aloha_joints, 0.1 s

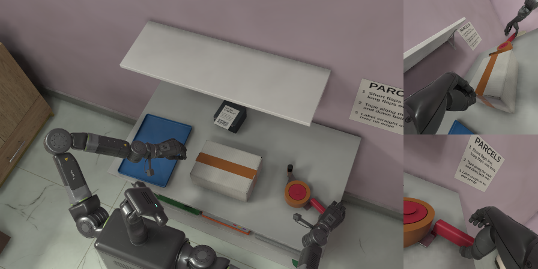R joints 83 101 -95 101 -152 17 -99, 475 -594 56, 43 1 -90, 82 -42 39, 62, tips 15 8 124, 21 85 125, 4 85 125, -13 85 122, -28 88 110. L joints 146 38 -139 128 30 -15 91, 465 47 172, 22 -26 -94, -61 71 -34, 0, tips 15 -44 124, 21 -55 125, 4 -50 125, -13 -51 122, -28 -53 110. Torso joints 182. Base. Camera -232 -532 1856, 42 28 -86, 37 -92 -11
[2.546, 0.668, -2.435, 2.225, 0.520, -0.264, 1.597, 0.00, 0.015, -0.044, 0.124, 0.021, -0.055, 0.125, 0.004, -0.050, 0.125, -0.013, -0.051, 0.122, -0.028, -0.053, 0.110, 1.445, 1.755, -1.664, 1.765, -2.659, 0.289, -1.730, 0.64, 0.015, 0.008, 0.124, 0.021, 0.085, 0.125, 0.004, 0.085, 0.125, -0.013, 0.085, 0.122, -0.028, 0.088, 0.110, 0.182, 0.000, 0.000, 0.000]

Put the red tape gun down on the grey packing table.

[2.545, 0.668, -2.435, 2.225, 0.520, -0.264, 1.597, 0.00, 0.015, -0.047, 0.123, 0.021, -0.052, 0.124, 0.004, -0.049, 0.124, -0.013, -0.051, 0.122, -0.028, -0.053, 0.110, 1.392, 1.672, -1.596, 1.646, -2.542, 0.266, -1.837, 0.64, 0.015, 0.008, 0.124, 0.021, 0.085, 0.125, 0.004, 0.085, 0.125, -0.013, 0.085, 0.122, -0.028, 0.088, 0.110, 0.182, 0.000, 0.000, 0.000]
